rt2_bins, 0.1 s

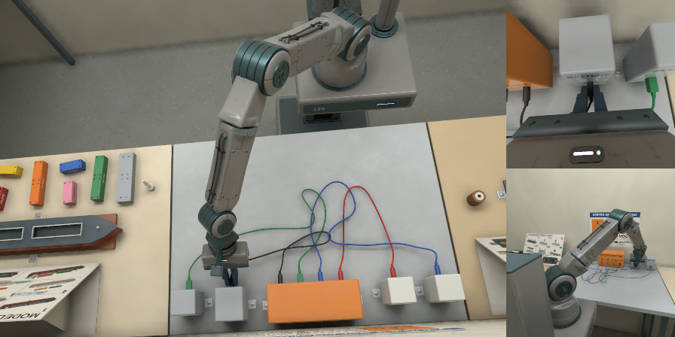R 672 -340 54, 54 1 -84, 2 -100 0, 11. Base. Camera 770 -170 1155, -34 -9 -94, 3 99 -10

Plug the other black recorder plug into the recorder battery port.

0 128 128 127 128 128 128 163 128 128 128
